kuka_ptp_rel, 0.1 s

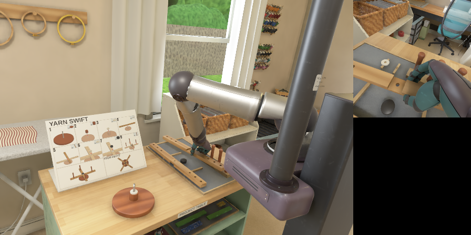R joints -46 84 -44 96 -9 -1 132, 599 -3 858, 40 11 -91, 28 -96 0, 27, tips 15 25 124, 24 67 125, 7 68 125, -10 40 59, -21 41 54. Torso joints 840. Camera -418 611 1479, 85 -40 -35, -40 -91 9

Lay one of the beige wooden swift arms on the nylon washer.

PTP_REL {A1 -2.33, A2 -1.03, A3 -0.86, A4 3.77, A5 -0.95, A6 -3.94, A7 -0.92}
GRIP(12.8)
SET_little({little_x 0.1, little_y -0.2, little_z -1.5})
